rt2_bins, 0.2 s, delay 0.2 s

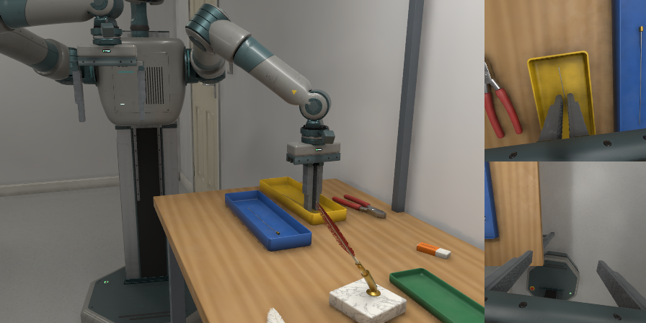R 572 -49 251, 0 0 -100, 0 -100 0, 128. L 643 438 18, 0 0 -100, 19 -98 0, 10. Camera 1637 79 383, -96 17 -23, 18 98 0

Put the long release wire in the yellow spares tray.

0 128 128 128 128 128 128 0 128 128 131 128 128 128 211
